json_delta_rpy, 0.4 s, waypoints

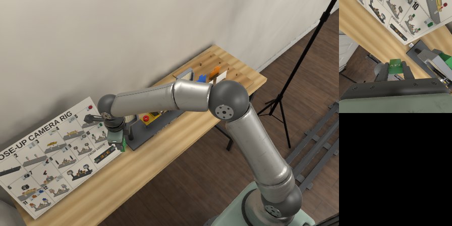R 561 234 196, 1 0 -100, 74 -67 0, 35. Base. Camera 88 425 1060, 42 -39 -82, -67 -74 1

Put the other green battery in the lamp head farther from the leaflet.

{"arm": {"position": {"x": 36.8, "y": -134.7, "z": 45.1}, "rotation": {"roll": -0.1, "pitch": 0.4, "yaw": -15.4}, "grip": 0.22}}
